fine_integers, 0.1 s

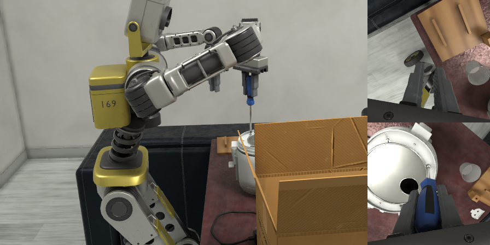R 378 42 322, -2 2 -100, -63 77 3, 24. L 290 390 243, -1 0 -100, 69 -73 0, 15. Base. Camera 128 -1618 817, 1 94 -33, 100 -4 -7
37788,4173,32166,10570,-29499,-409,2393,29011,39047,24316,-29174,-11627,97,1451,0,0,0

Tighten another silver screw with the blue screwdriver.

37605,4086,31567,2771,-31183,-302,0,29031,39051,24291,-29170,-11627,111,1451,-3,-1,-1
